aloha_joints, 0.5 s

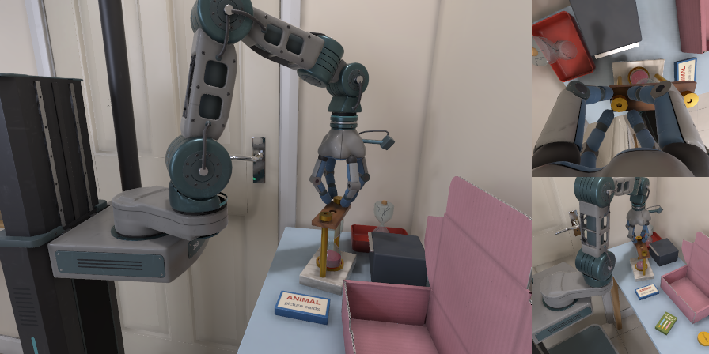R joints 26 -52 4 113 0 62 -173, 501 69 175, 0 0 -100, -95 -33 0, 39, tips 0 -29 158, 29 0 157, 0 29 157, -29 0 158. Torso joints 569. Base. Camera 388 -638 406, -8 96 -26, 100 8 0
[0.461, -0.916, 0.077, 1.980, 0.000, 1.085, -3.018, 0.25, 0.000, -0.029, 0.158, 0.029, 0.000, 0.157, 0.000, 0.029, 0.157, -0.029, 0.000, 0.158, 0.569, 0.000, 0.000, 0.000]

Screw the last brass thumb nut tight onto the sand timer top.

[0.461, -0.915, 0.077, 1.981, -0.001, 1.085, -3.018, 0.15, 0.000, -0.022, 0.157, 0.020, 0.000, 0.157, 0.000, 0.022, 0.157, -0.019, 0.000, 0.158, 0.569, 0.000, 0.000, 0.000]
